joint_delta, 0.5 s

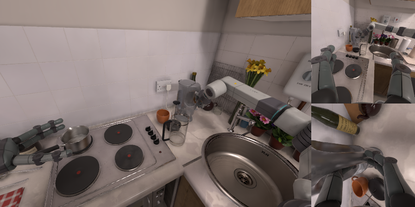R joints 65 81 -55 80 -116 55 2, 637 -655 182, 63 -31 -71, -77 -13 -62, 9, tips 0 -12 144, 12 11 147, -12 17 147. L joints 24 23 -4 117 -83 71 -130, 461 65 330, 20 -98 -7, -98 -21 6, 126, tips 0 75 145, 12 -74 147, -12 -74 147. Torso joints 297. Camera 121 -46 599, 75 -41 -51, -46 -89 3

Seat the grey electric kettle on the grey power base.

R484513495514496464523491t500526485i500475487m500469485 L498500501501501500499500
